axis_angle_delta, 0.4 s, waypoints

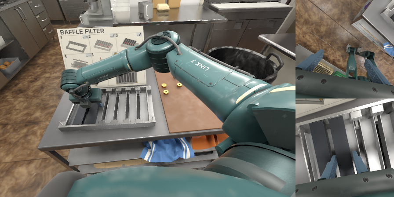R 569 -31 32, 31 -16 -94, -44 -90 0, 40. L 337 277 239, 0 1 -100, 0 -100 -1, 110. Base. Head -30 46. Camera 99 -40 491, 60 -35 -72, -50 -87 0

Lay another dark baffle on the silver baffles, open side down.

right position: -0.3 -0.4 3.5; rotation: -0.65 -0.76 0.10 0.5; gripper: 4.6
left position: 0.0 0.0 0.0; rotation: -1.00 0.07 0.01 0.4
base: 0.0 0.1 0.0
head: 0.5 -0.1
